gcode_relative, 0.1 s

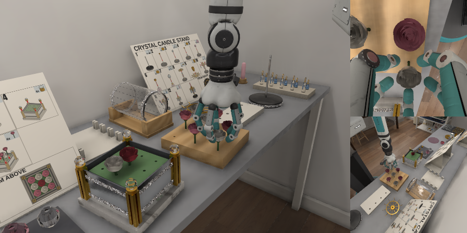R 399 112 93, 0 0 -100, -45 89 0, 54, tips 0 -35 147, 33 -10 146, 20 28 147, -21 28 146, -33 -11 146. Base. Camera 242 738 431, 38 -83 -41, -91 -40 -3

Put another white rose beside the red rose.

G91 G1 X0.0 Y0.0 Z0.0 A0.0 B0.0 C0.0 S45.1
M100 (thumb) 0.0 4.0 0.0
M100 (index) -4.0 1.0 0.0
M100 (middle) -2.0 -3.0 0.0
M100 (ring) 2.8 -3.8 -0.2
M100 (little) 4.0 1.0 0.0
